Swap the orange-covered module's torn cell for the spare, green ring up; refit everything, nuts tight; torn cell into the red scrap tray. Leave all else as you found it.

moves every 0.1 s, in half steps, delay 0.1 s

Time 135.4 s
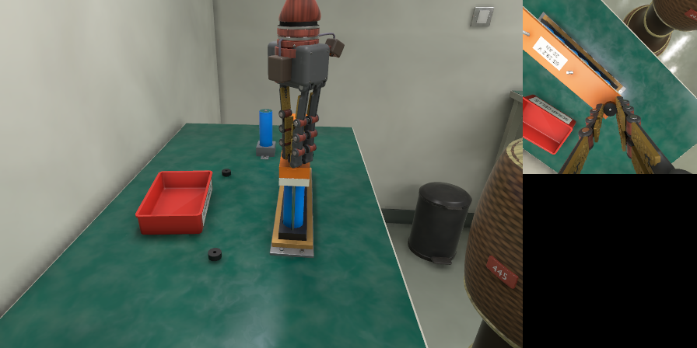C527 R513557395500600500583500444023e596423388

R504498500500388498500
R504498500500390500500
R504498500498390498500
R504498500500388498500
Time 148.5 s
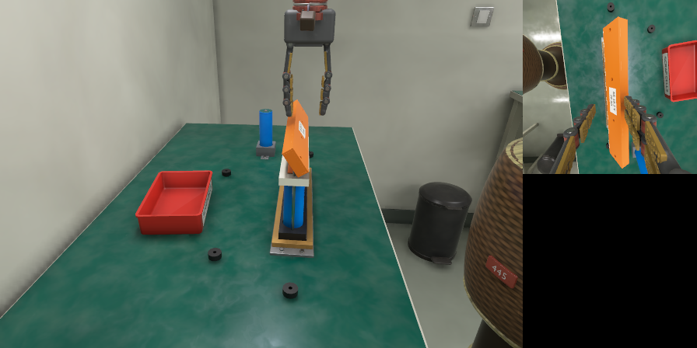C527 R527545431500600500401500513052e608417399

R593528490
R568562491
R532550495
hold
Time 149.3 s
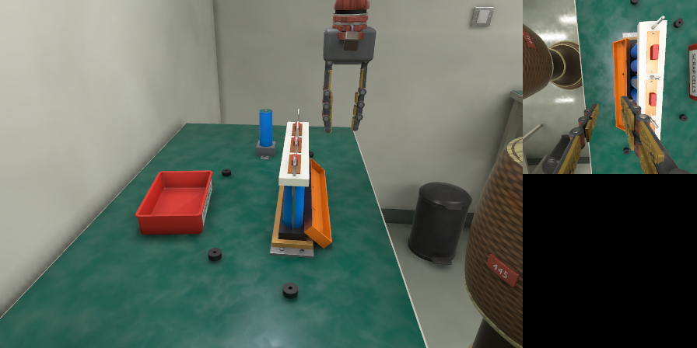C527 R541555430500600500401500513042e612416399

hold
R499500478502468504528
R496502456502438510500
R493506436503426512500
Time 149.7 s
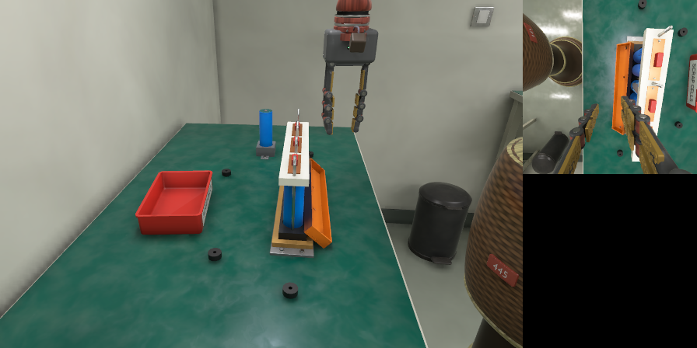C527 R540555426497600501401497490042e614415397

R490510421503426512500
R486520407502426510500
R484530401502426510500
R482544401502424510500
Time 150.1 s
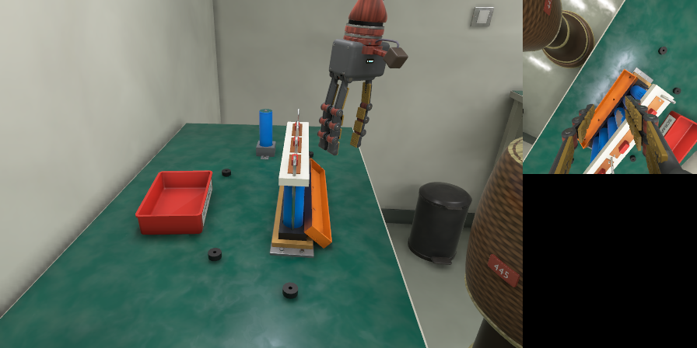C527 R537560407489599500422491439067e614415391

R486556407501424512500
R486570421499426512500
R489580437499428512500
R490578460500438510500
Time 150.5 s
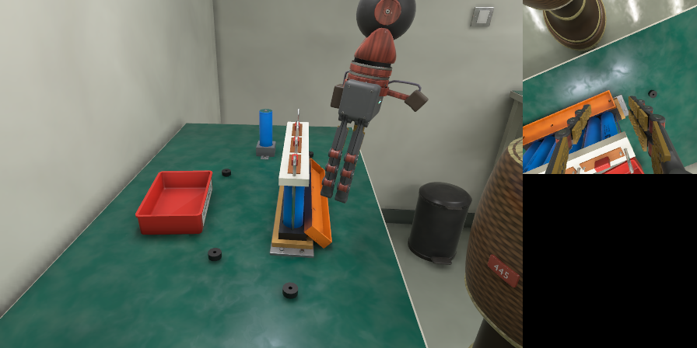C527 R533575389483598494467489406070e605422387

R495570478500452508500
R496556492498474506500
R500540498
R500520500
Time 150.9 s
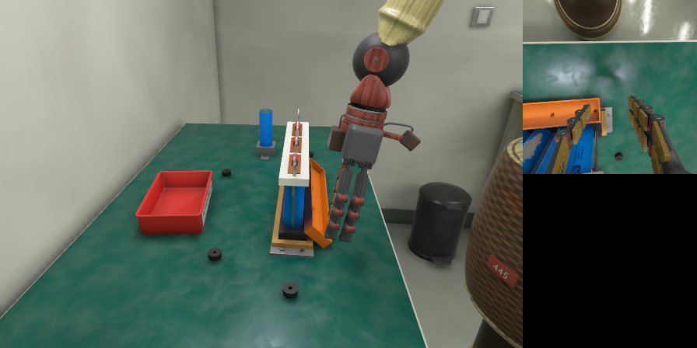C527 R532589386482598490489488401070e597430388

hold
hold
hold
R502510502
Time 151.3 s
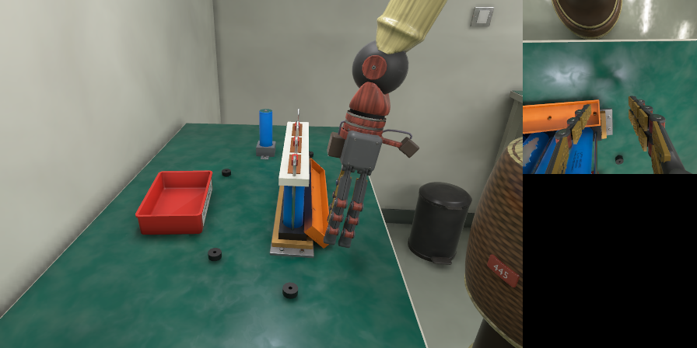C527 R532589386481598490489488401070e597431388

R502522502
R504524502
R502518500
R504512500
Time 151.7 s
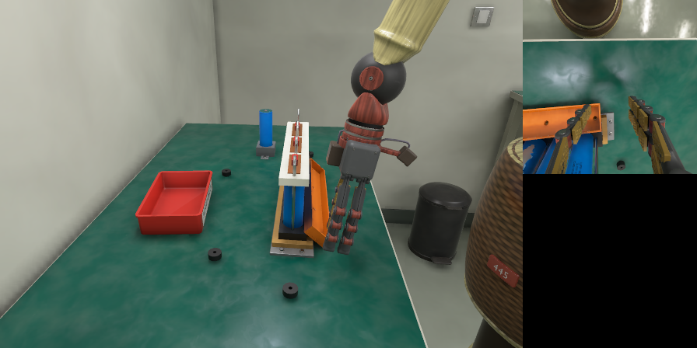C527 R532594386481598490489488401070e594435388

R504508500
R506504500502500504500
R508502498502500508500
R510502498501500512500
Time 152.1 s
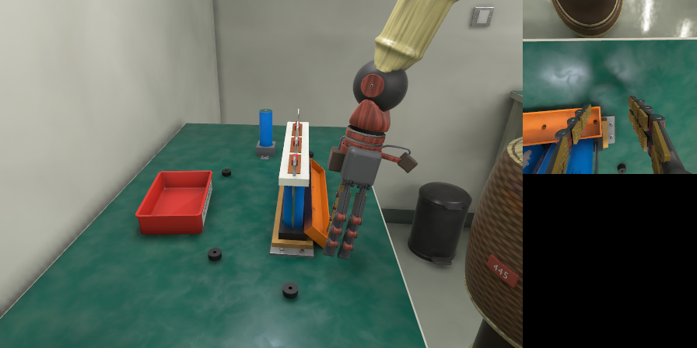C527 R533596386478597491490488401070e596436388

R510502498501500512500
R510504498502498510500
R508506500502498510500
R508506500500500510500
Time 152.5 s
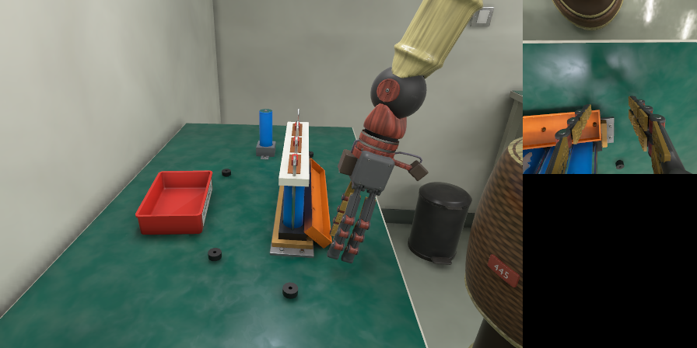C527 R534598386471595492491489401070e605440387

R508506500500500510500
R506506500502500510500
R504506500502500510500
R504504500
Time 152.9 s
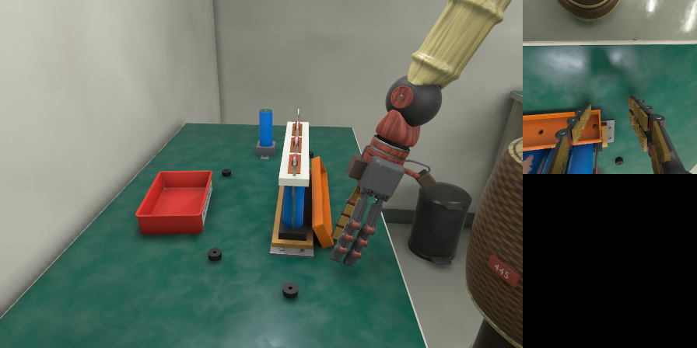C527 R535600386464593493492489401070e615446386

hold
hold
hold
hold
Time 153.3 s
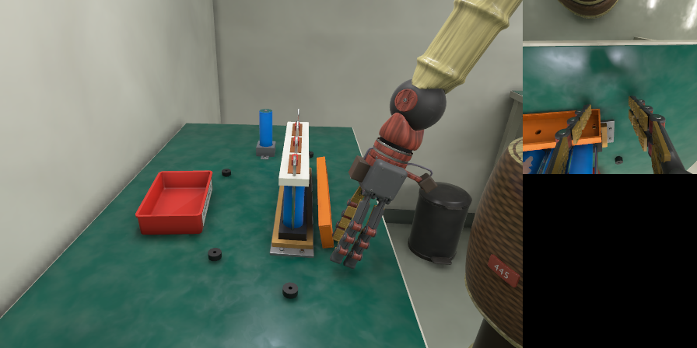C527 R535600386463593493492489401070e616447386

hold
hold
hold
hold
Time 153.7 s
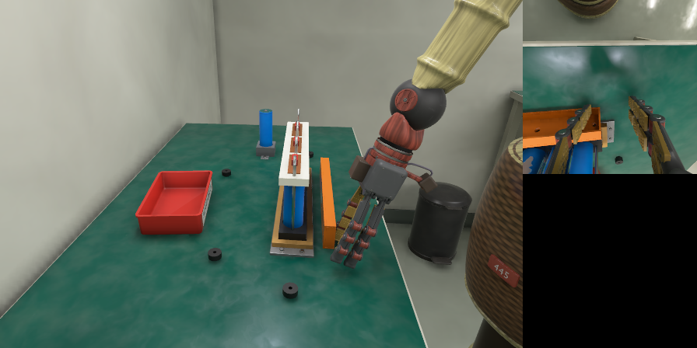C527 R535600386463593493492489401070e616447386

hold
R506494500
R512488501
R518476499498500498500
R522466499498500492500
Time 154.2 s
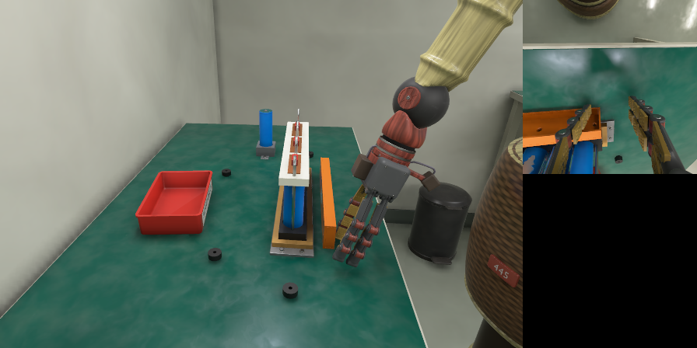C527 R538597385464593492492489401070e618445386

R516458499501500486500
R510458498503502482500
R506460504503510484500
R507464516499528486500
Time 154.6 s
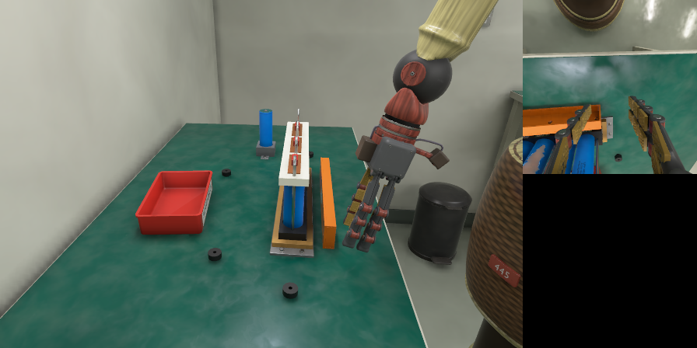C527 R540589385473596494487491401070e606429386

R509464526497546488500
R510466537494558490500e462458510
R510470554494566490500
R511468575494572490500
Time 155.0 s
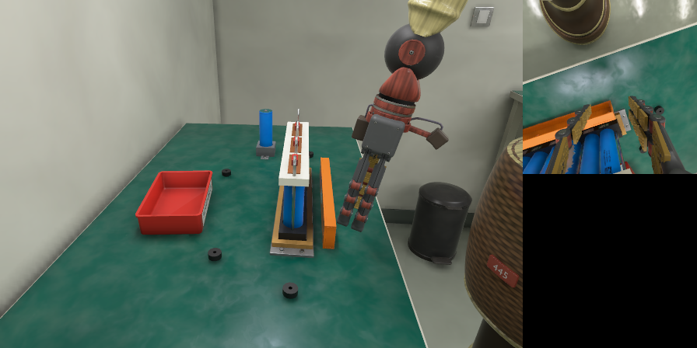C527 R542581395481598500444489418070e599419389

R510478589493576488500
R508490600493580486500
R505500602495584486500
R504506596495584486500
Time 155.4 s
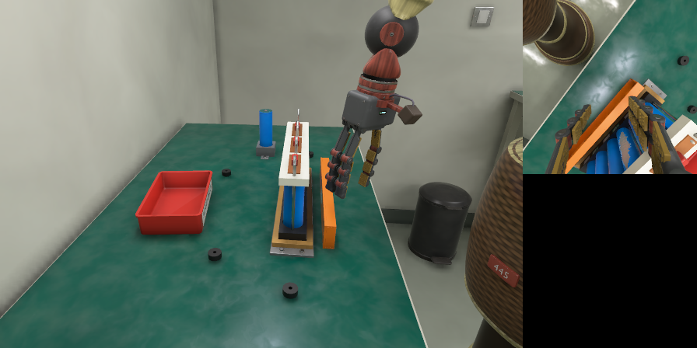C527 R543579416491600502407493465070e597418398

R500512582495584486500
R497518566495582486500
R492520544496556490500
R491518526500524496500
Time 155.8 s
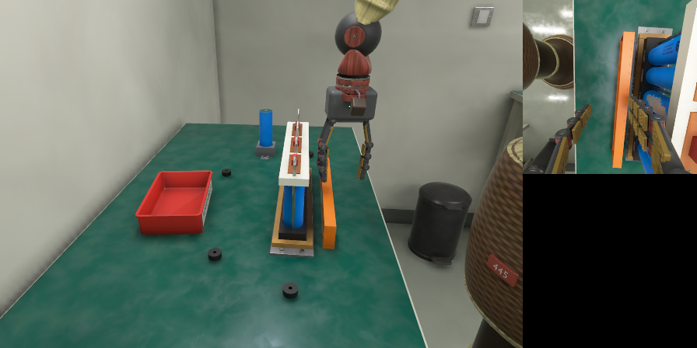C527 R541584428500600499401501513070e591424407

R496510510
hold
R502496498
hold
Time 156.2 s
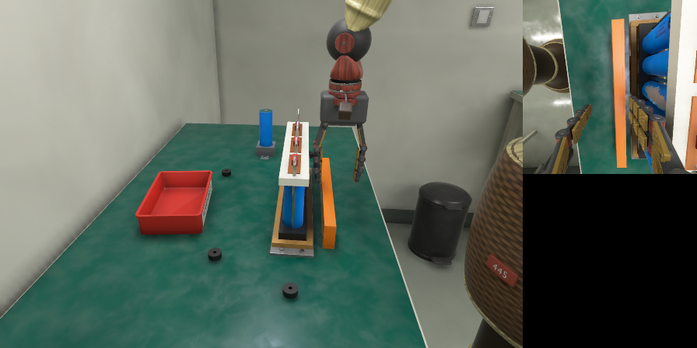C527 R541585429500600500401500514070e589425408

hold
hold
R502498498
R502498496
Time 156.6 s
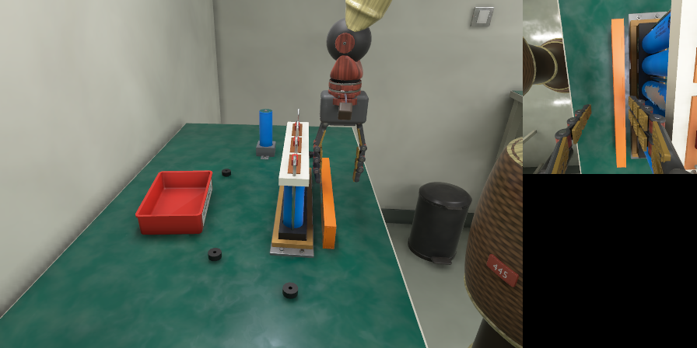C527 R541585429500600500401500514070e589425408

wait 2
R502496498
hold
R502500498
R502512498
